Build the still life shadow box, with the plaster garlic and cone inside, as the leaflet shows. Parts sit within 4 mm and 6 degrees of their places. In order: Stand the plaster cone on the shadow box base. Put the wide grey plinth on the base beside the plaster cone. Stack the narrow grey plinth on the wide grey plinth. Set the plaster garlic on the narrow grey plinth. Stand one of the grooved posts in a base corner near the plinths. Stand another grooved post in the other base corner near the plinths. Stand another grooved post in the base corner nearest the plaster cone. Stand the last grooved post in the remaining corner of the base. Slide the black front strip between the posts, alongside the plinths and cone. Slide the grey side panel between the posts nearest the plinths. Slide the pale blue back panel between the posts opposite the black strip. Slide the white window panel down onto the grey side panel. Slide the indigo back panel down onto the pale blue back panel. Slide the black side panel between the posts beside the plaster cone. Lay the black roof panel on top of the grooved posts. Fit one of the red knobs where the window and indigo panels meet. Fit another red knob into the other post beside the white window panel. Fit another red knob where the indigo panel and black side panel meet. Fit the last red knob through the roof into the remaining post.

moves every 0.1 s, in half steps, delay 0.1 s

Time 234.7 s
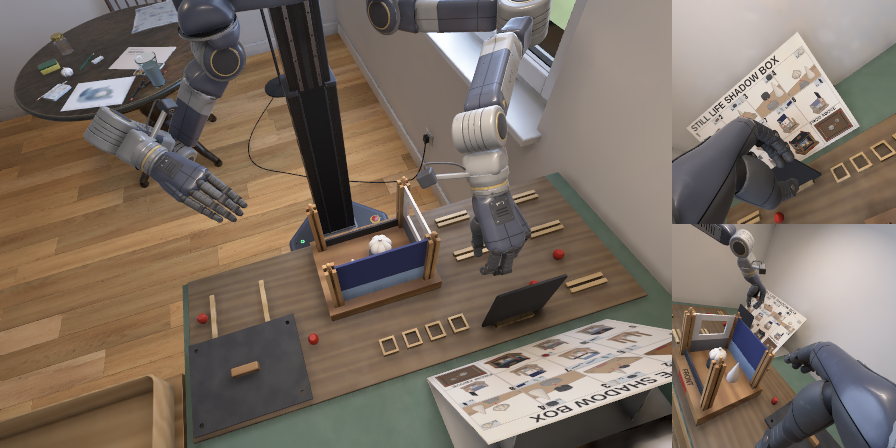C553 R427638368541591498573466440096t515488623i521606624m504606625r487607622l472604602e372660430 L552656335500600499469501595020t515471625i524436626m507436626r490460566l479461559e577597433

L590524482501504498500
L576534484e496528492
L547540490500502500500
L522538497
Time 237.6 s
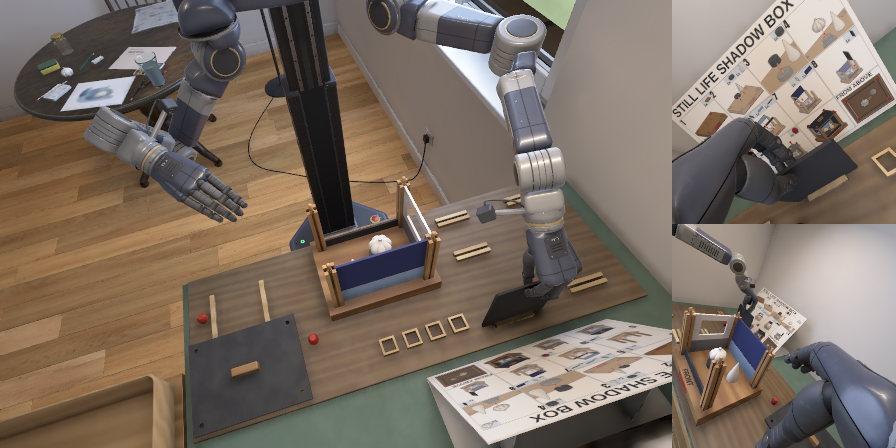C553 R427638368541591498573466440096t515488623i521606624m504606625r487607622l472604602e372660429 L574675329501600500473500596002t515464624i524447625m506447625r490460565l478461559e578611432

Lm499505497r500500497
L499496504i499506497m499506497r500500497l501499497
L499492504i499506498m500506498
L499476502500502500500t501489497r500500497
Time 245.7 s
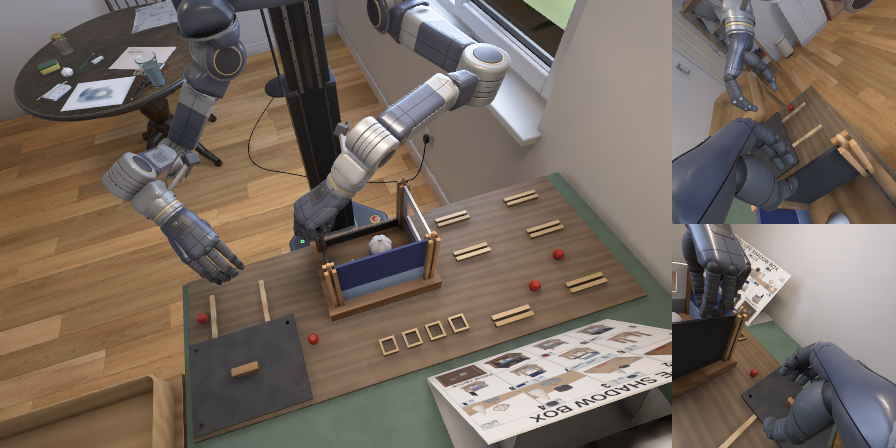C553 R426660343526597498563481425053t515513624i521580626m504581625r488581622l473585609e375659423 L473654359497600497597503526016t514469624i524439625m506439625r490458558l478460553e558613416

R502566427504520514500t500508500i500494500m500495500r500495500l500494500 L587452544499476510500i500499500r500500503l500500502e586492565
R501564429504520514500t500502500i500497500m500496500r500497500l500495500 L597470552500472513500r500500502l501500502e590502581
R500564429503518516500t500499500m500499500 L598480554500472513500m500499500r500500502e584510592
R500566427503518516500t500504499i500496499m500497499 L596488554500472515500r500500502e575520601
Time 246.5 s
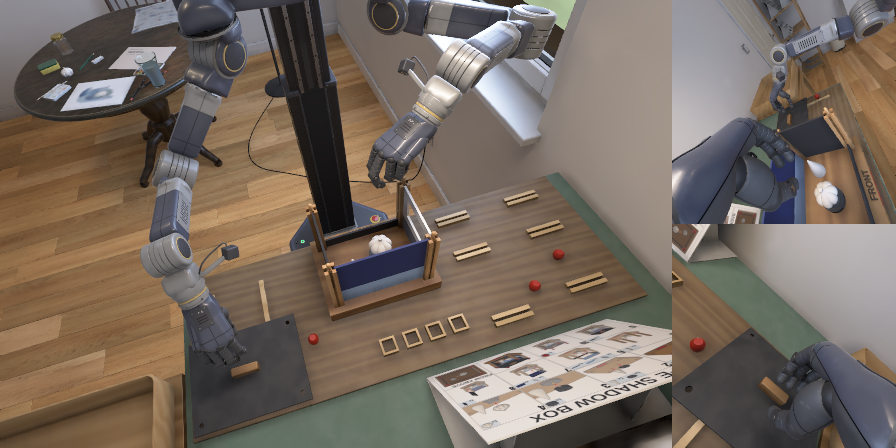C553 R425690311504600502542500409029t515525624i521569625m504569625r488571622l473573609e384653405 L511641379482598491579519558019t515470624i524436625m506436625r490460565l479461559e590615454

R500538473500508506500 L598494554502472513500e515534618
R499522489499506504500 L596494554500474513500e504532614
L594494555500474513500e492532611
L596494554500472513500e482532603
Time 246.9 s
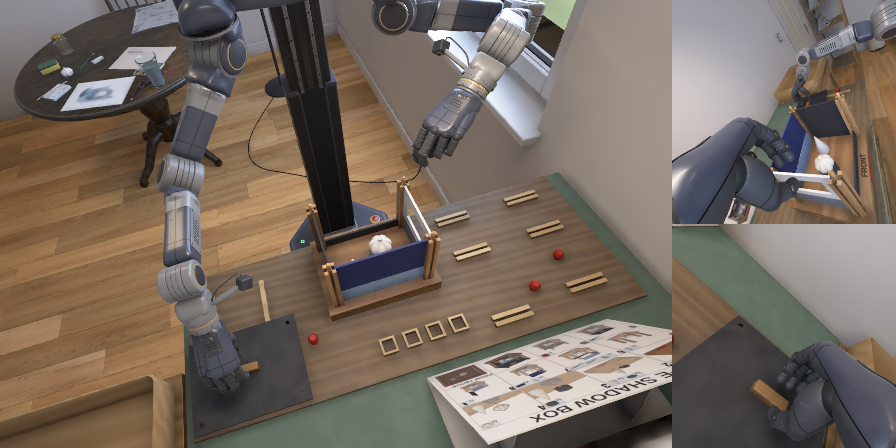C553 R425699303498600504536504407031t515524624i521570625m504570626r488570622l473573609e389650399 L532639390474596487562527574019t515470624i524436625m506436625r490460566l478461560e594623481

L597492552500472513500e475532591
L593494551500474513500e472526581
L588496547501474511500e472520569
L570502539501480509500e476516549
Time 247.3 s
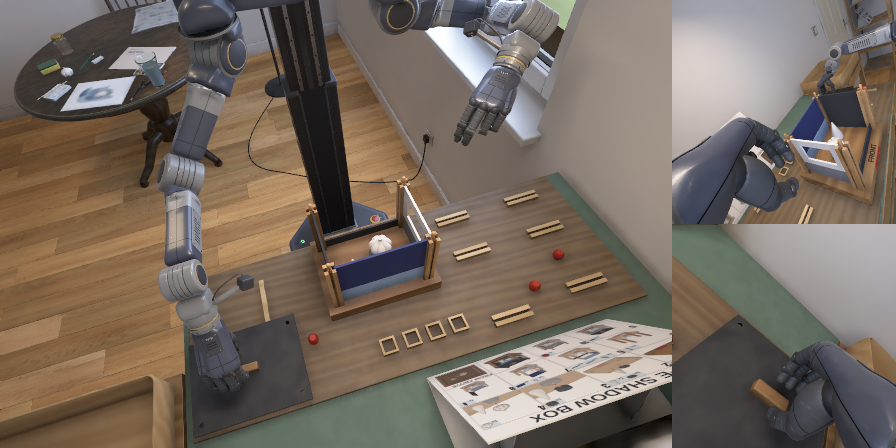C553 R425699304498600503536504407031t515524624i521570625m504570626r488570622l473573609e389651399 L553638401468593480542533584019t515470624i524436625m506436625r490460566l478461560e588630503

L547506530500488506500e481512532
L524504516
L507502504500498500500
hold
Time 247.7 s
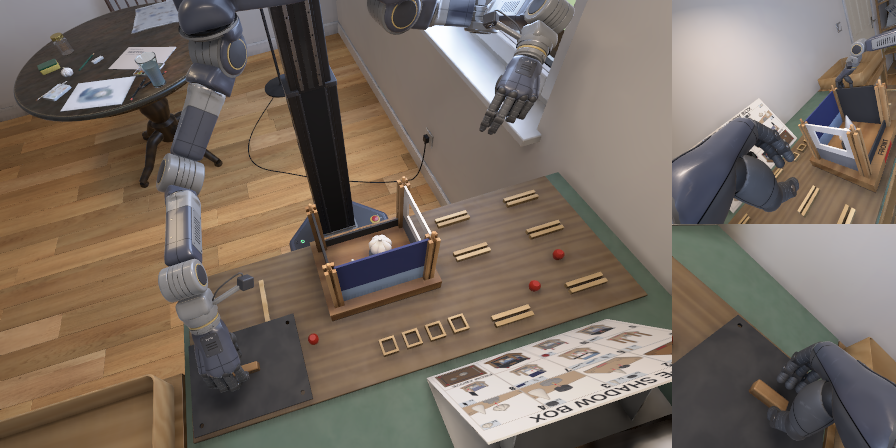C553 R425698304498600503535503407031t515524624i521570625m504570626r488570622l473573609e389650399 L565638407466591476531535588019t515470624i524436625m506436625r490460566l478461560e584633511

hold
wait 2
L497498503
R497498501
hold
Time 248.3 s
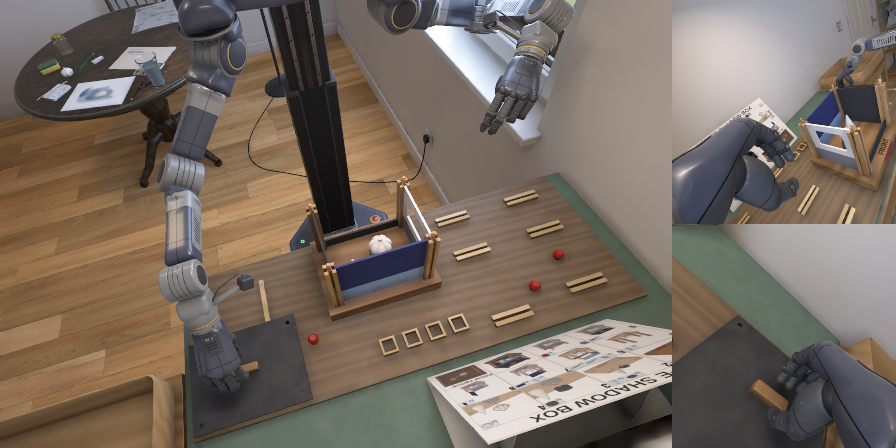C553 R425699303498600503536504407031t515524624i521570625m504570626r488570622l473573609e389651399 L565639407466591476531535588019t515470624i524436625m506436625r490460566l478461560e584633511

hold
R499498502
hold
R499506502
R501522503
R501534503503500499500
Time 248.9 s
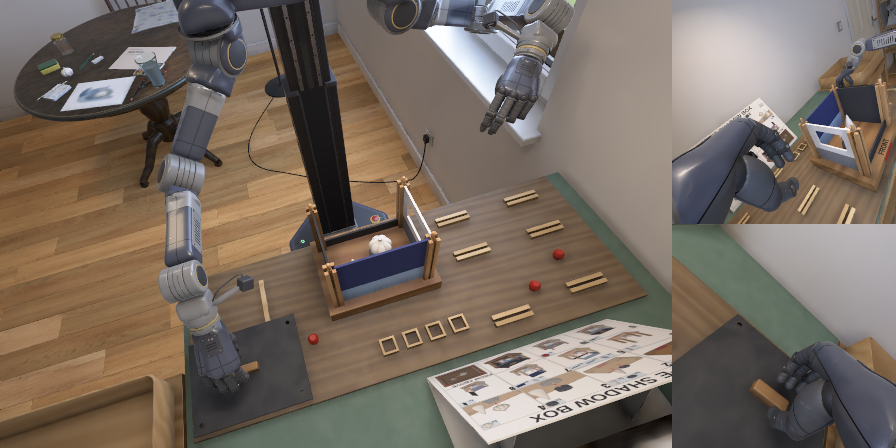C553 R425700303498600503536503407031t515524624i521570625m504570626r488570622l473573609e390651399 L565639407466591476531535589019t515470624i524436625m506436625r490460566l478461560e584633511

R501532503 L497500501
R500520500
R499508502
R499500504500500500500
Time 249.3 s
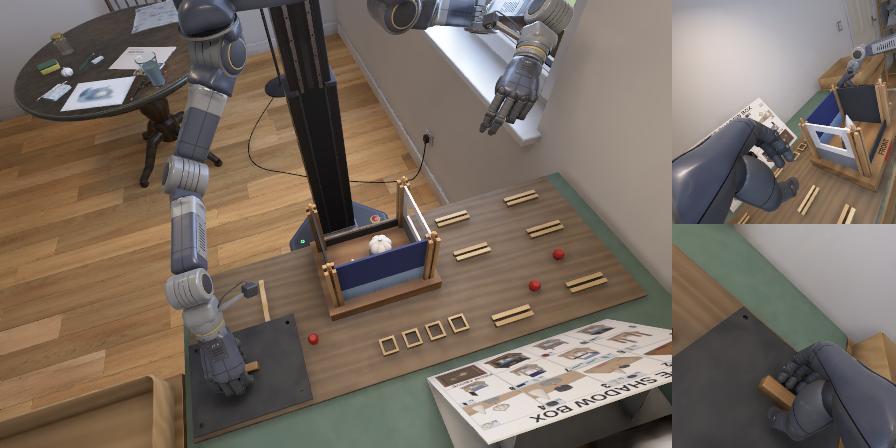C553 R425706303499600504536505407031t515524624i521570625m504570626r488570622l473573609e392652399 L564639407466591476531535589019t515470624i524436625m506436625r490460566l478461560e584633511

hold
hold
Rt500504500i500497500m500494499r500495500l500495500
hold
Rm500494499r500495500l500495500
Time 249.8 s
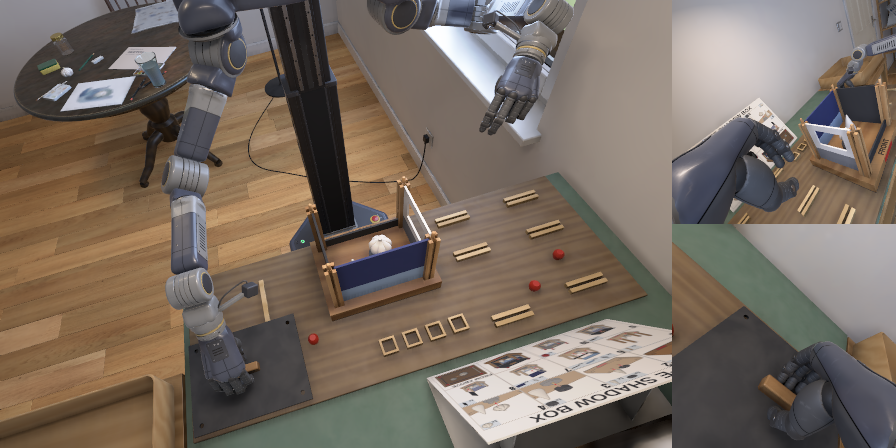C553 R425706304499600504536505407027t515525624i521568625m504567625r488568622l472570609e392652399 L564639407466591476531535588019t515470624i524436625m506436625r490460566l478461560e584633511

Rt500503500i500497500m500495500r500495500l500495500
Rt500503500i500497500m500496500r500495500l500495500
Ri500497500m500501500r500495500l500495500
Rt500503501i500497501r500495500l500495500
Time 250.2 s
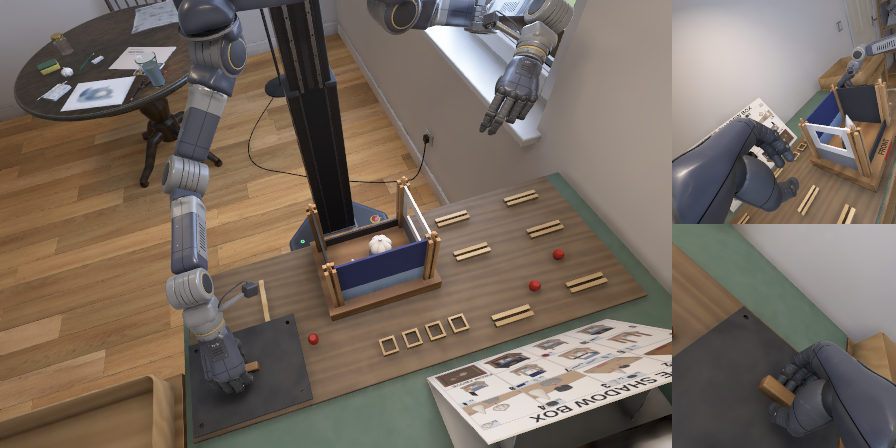C553 R425706303499600504536505407019t515529624i521565625m504562626r488562622l472564609e392652399 L564639407466591476531535589019t515470624i524436625m506436625r490460566l478461560e584633511

Rt500503501i500497501r500494500l500495500
Rt500504500i500498500r500500499l500495500
Ri500501499r500501499l500495500
Rt501511496i500493498m500497499r500497499l500501500
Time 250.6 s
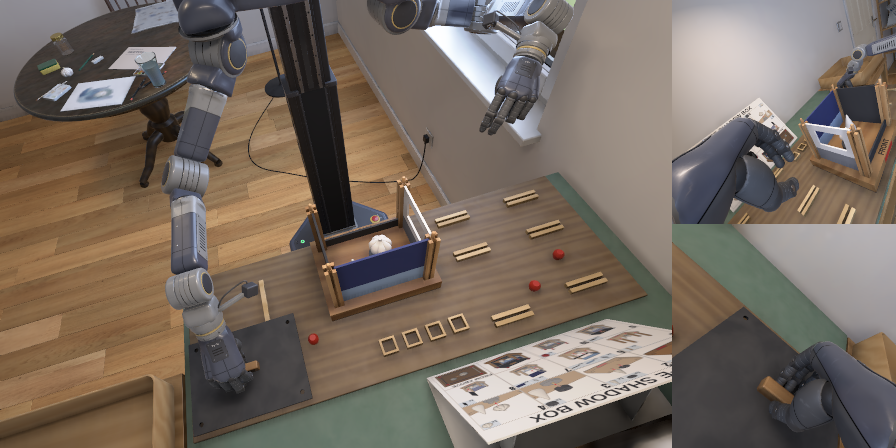C553 R425706304499600504536505407017t515531625i521563626m504564625r487560622l472558609e392652399 L564639407466591476531535589019t515470624i524436625m506436625r490460566l478461560e584633511

Rt502521492i499488496m500494498r500497499
Rt503528488i499483494m500493497r501496498
Rt502527489r501494498
R500496500r501495498
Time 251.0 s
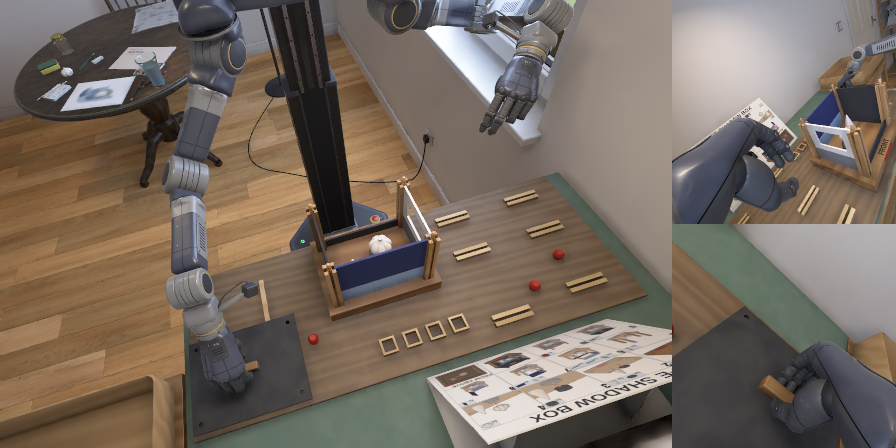C553 R425706304499600504536505407012t516534624i520562625m504561624r487560621l472559609e392652399 L564639407466591476531535589019t515470624i524436625m506436625r490460566l478461560e584633511

R500494500r500496499
R499486502t502526489r500496498
R499478502
R497466501
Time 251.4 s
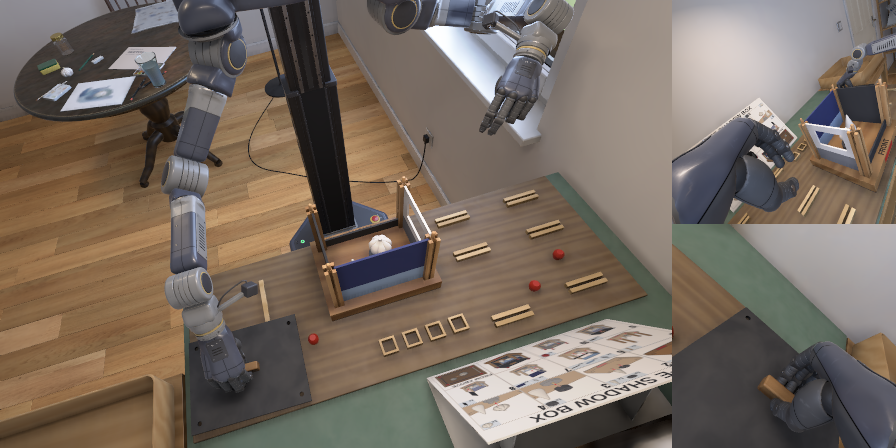C553 R425704303499600504536505407012t516534624i520562625m504561624r487559621l472560609e391652399 L564639407466591476531535589019t515470624i524436625m506436625r490460566l478461560e584633511

R499450502
R501430504
R506412508e483472488
R510402509e481466486
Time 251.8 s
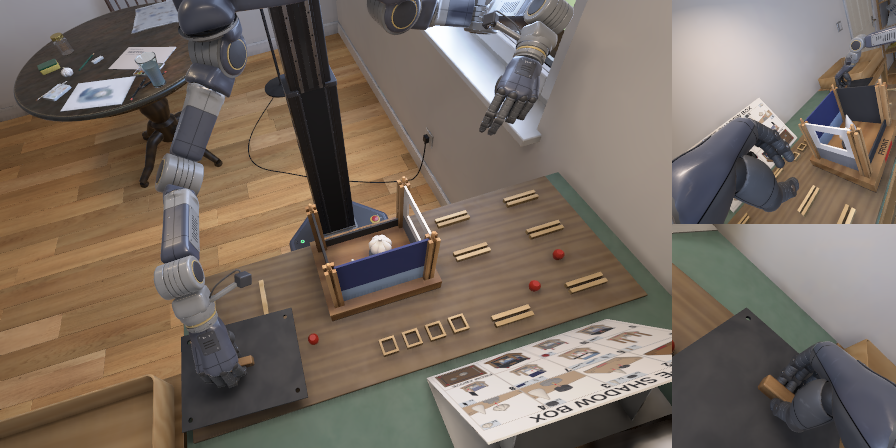C553 R425692304499600504536504407012t516534624i520562625m504561624r487559621l472560609e389650398 L564639407466591476531535589019t515470624i524436625m506436625r490460566l478461560e584633511

R512398514e484464484
R519400519498500499500
R528402526
R535408534
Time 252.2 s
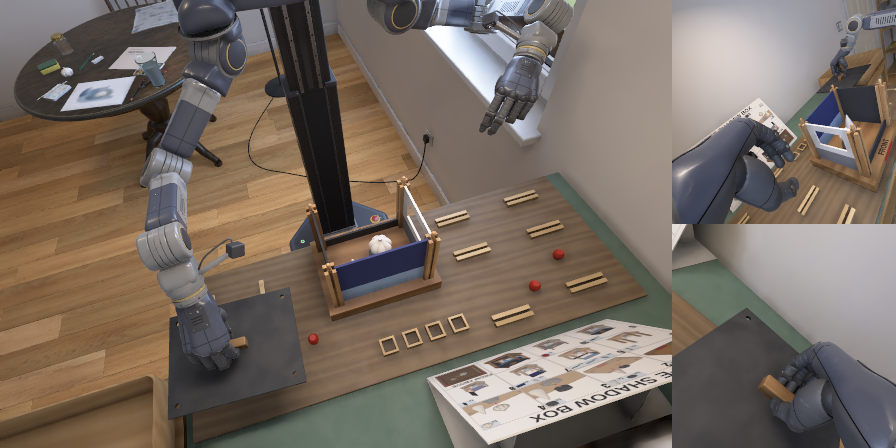C553 R429671307499600503535503407012t516535624i520562625m504561624r487559621l472560609e386643396 L564639407466591476531535589019t515470624i524436625m506436625r490460566l478461560e584633511

R544414539
R553422546e503474484
R559434552e505476485
R565448560500500500500e513486485
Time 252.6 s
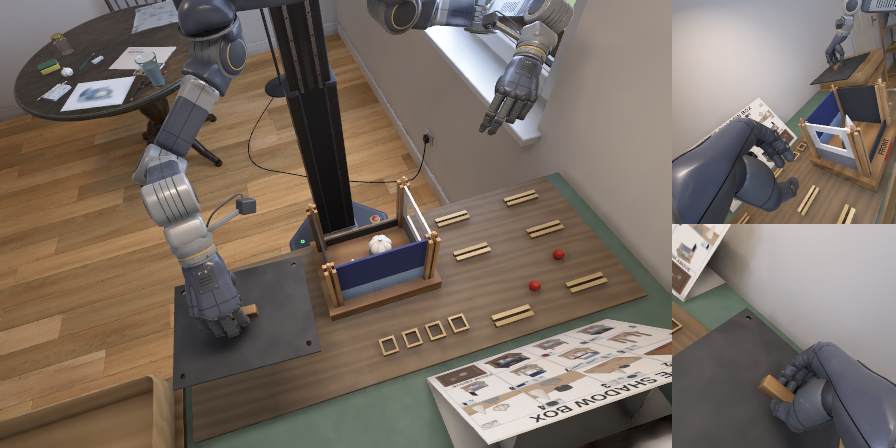C553 R440653316499600503535503407012t516535624i520562625m504561624r487559621l472560609e386637392 L564639407466591476531535589019t515470624i524436625m506436625r490460566l478461560e584633511

R572460565t501525489i500483494m501495498r501497499e519492485
R576472566498500499500e526496485
R576484566e530496484
R577492568
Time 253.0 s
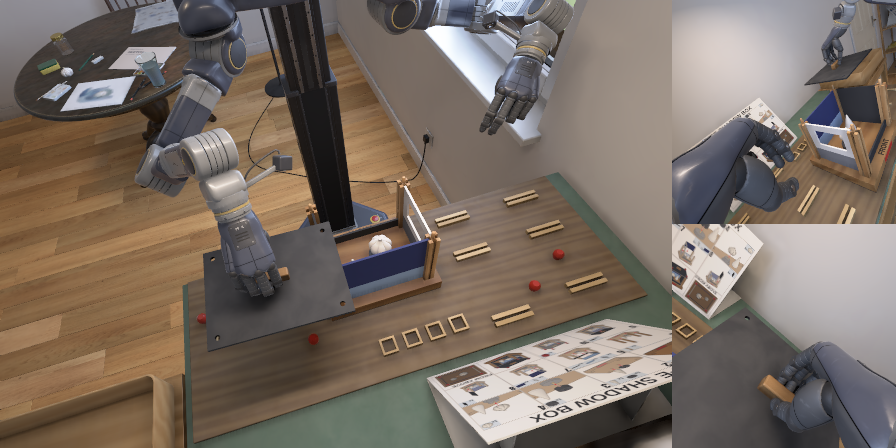C553 R456646329499600501535501406012t516535624i521562625m504561624r488560621l472560609e389635389 L565639407466591476531535589019t515470624i524436625m506436625r490460566l478461560e584633511

R577496568
R576498570
R574500570
R575500568499500497500e551496485
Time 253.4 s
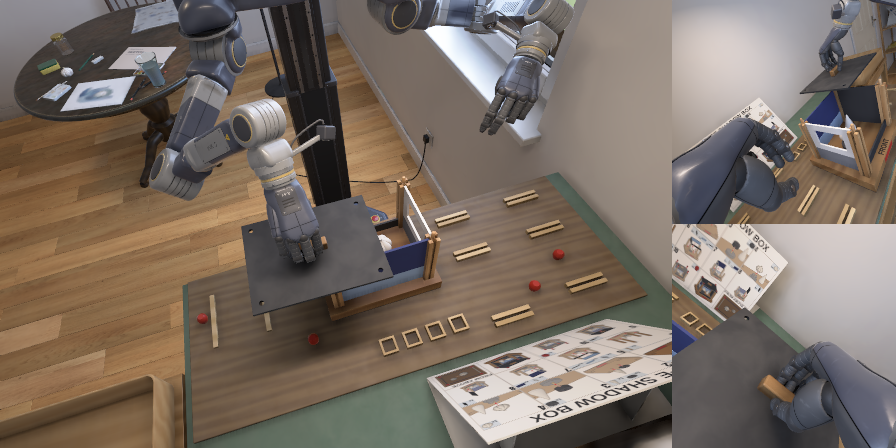C553 R473645344499600501535502406012t516535624i521562625m505561624r488560621l472560609e398636386 L565639407466591476531535589019t515470624i524436625m506436625r490460566l478461560e584633511

R577500568e555492484
R575500568e562490484
R571500567500498500500
R558504554
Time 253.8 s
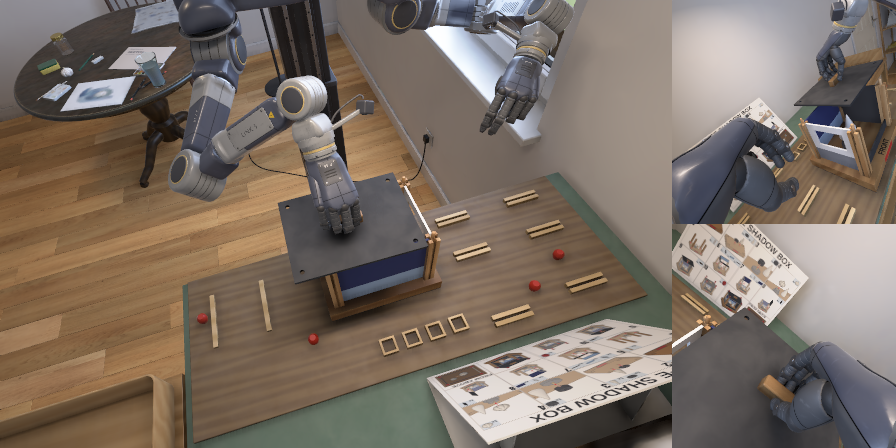C553 R490646359500600501535501406012t516535624i521562625m505561624r488560621l472560609e411634383 L565639407466591476531535589019t515470624i524436625m506436625r490460566l478461560e584633511

R540514538
R519516521
R503508509
hold
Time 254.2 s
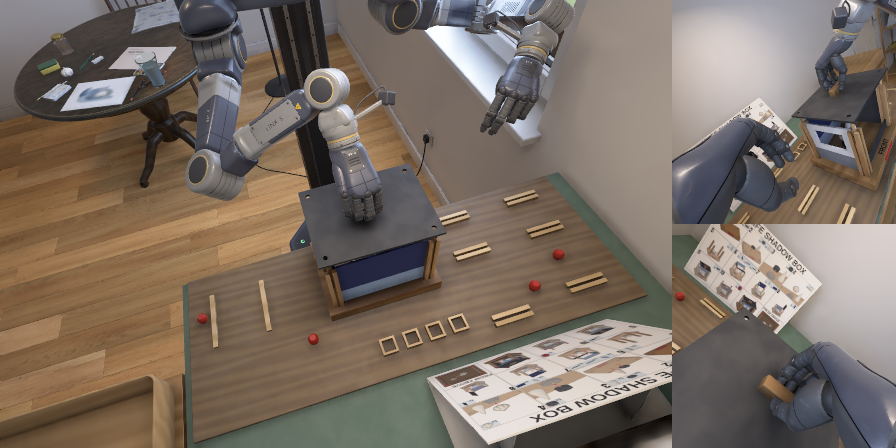C553 R498649366500600501536501407012t516535624i521562625m505561624r488560621l472560609e420635382 L565639407466591476531535589019t515470624i524436625m506436625r490460566l478461560e584633511

R497496501498500499500
hold
hold
R496508501499500497500
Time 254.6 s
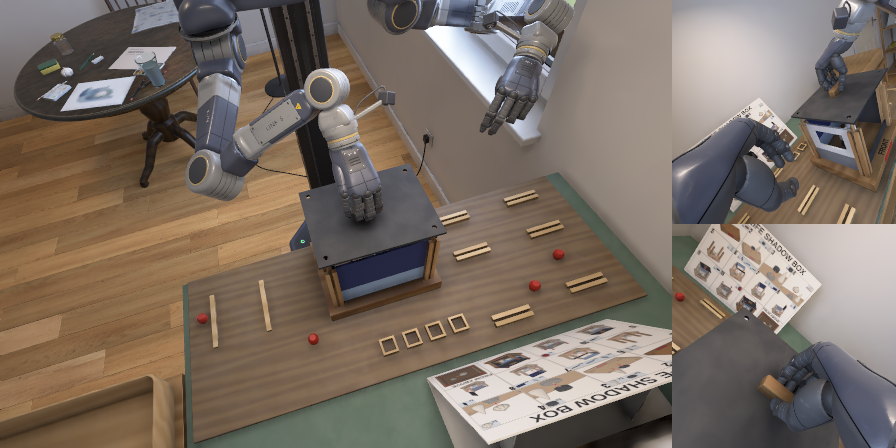C553 R498649366500600500536500407012t516535624i521562625m505561624r488560621l472560609e420635382 L565639407466591476531535588019t515470624i524436625m506436625r490460566l478461560e584633511

R496516501497498497500
R495512503
Rt500524490m500494498r500497499
hold
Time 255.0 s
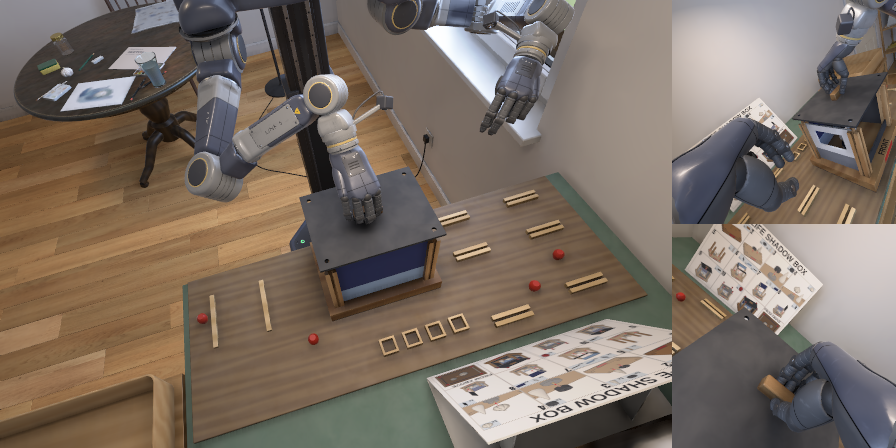C553 R498651366501600499537498407012t516535624i521562625m505561624r488560621l472560609e418637383 L565639407466591476531535589019t515470624i524436625m506436625r490460566l478461560e584633511

hold
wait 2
R496498501
hold
hold
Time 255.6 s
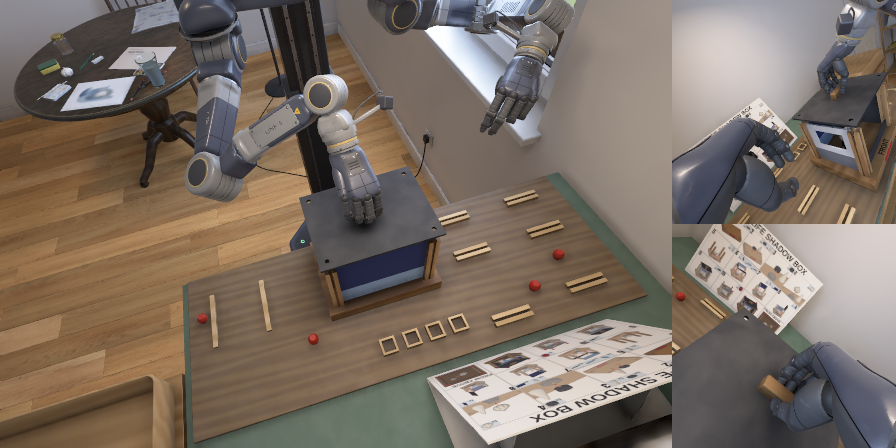C553 R498651366501600499537498407012t516535624i521562625m504561624r487560621l472560609e418637383 L565639407466591476531535589019t515470624i524436625m506436625r490460566l478461560e584633511

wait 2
R497502501
R497506503
R497508503
R497508501
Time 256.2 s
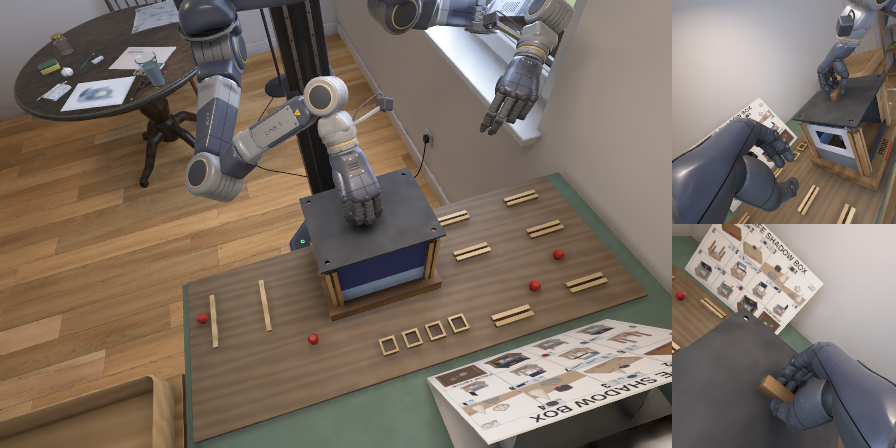C553 R498652366501600499537498407012t516535624i521562625m504561624r487560621l472560609e418638384 L565639407466591476531535588019t515470624i524436625m506436625r490460566l478461560e584633511

R497508501
R497508501
R497506503
R497508503
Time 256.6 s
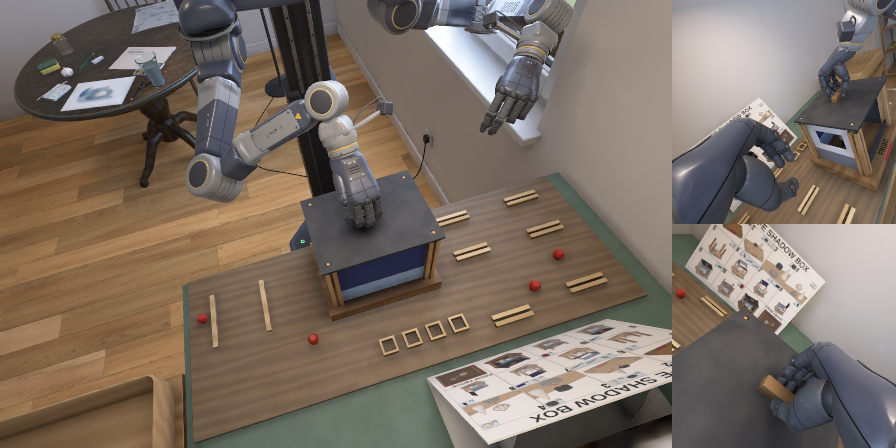C553 R498655366501600499537498407012t516535624i521562625m504561624r487560621l472560609e418639384 L565639407466591476531535588019t515470624i524436625m506436625r490460566l478461560e584633511

R497508501
R497508501e494500500
R497506501m500493497
R497502501
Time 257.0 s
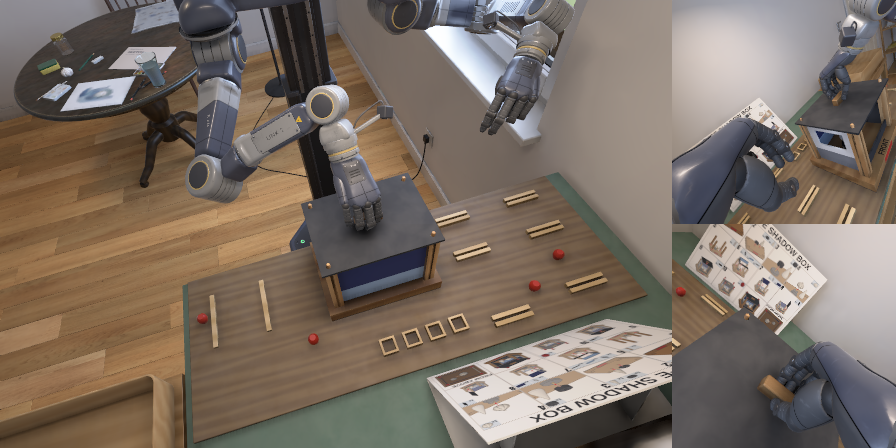C553 R498657366501600499536498407012t516535624i521562625m504561624r487560621l472560609e417640385 L565639407466591476531535588019t515470624i524436625m506436625r490460566l478461560e584633511

hold
hold
R497498503t500518494i499487496m500495498r500497499 L505512483503496497500t500505500i500495500m500495500
Rt500506498i500496499m500498499r500499500 L515530459506492494500t500510500i500490500m500491500
